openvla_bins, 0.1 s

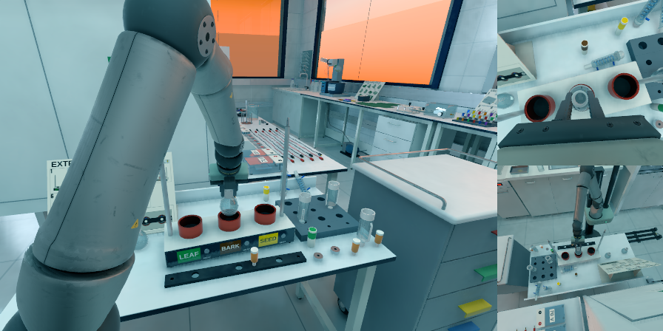R -65 87 796, -7 65 75, 99 -4 13, 27. Base. Camera 569, 1 -93 -36

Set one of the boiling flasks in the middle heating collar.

129 129 128 128 128 128 0 128 128 128
